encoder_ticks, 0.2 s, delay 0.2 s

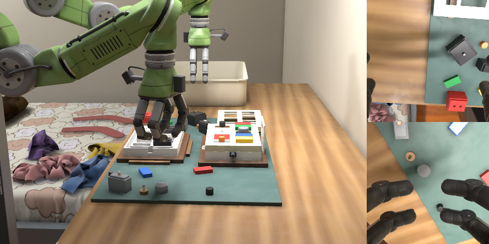R joints 2 -22 44 95 108 161 43, 406 -209 122, -1 0 -100, 45 89 0, 27, tips 18 -22 131, 18 22 130, -18 21 131, -18 -22 131. L joints 25 -10 66 53 54 -141 119, 475 381 148, -1 0 -100, 0 -100 0, 126, tips 18 74 147, 18 -74 147, -18 -74 147, -18 74 147. Torso joints 778. Base. Camera 500 -1186 430, -5 96 -27, 100 5 -2
2072,1798,2554,3128,3278,3884,2536,27,18,-22,131,18,22,130,-18,21,131,-18,-22,131,2332,1935,2802,2651,2666,447,3406,126,18,74,147,18,-74,147,-18,-74,147,-18,74,147,778,0,0,2048

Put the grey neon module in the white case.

2072,1796,2554,3129,3279,3884,2536,27,18,-22,131,18,22,130,-18,21,131,-18,-21,131,2333,1933,2802,2652,2666,447,3406,126,18,74,147,18,-74,147,-18,-74,147,-18,74,147,778,-70,0,2048
